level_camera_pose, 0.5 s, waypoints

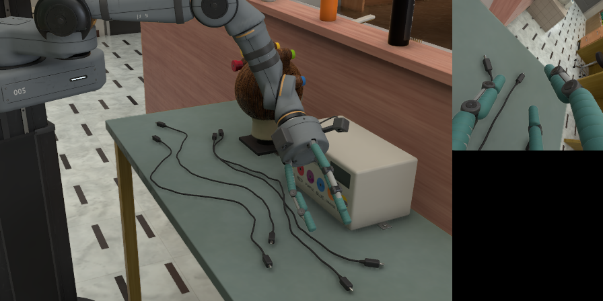R 198 559 922, 29 55 -79, 19 -84 -51, 71. Base. Camera 659, 0 42 91, 100 0 0
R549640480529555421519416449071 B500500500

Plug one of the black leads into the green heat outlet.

R550650478529554421520416449028
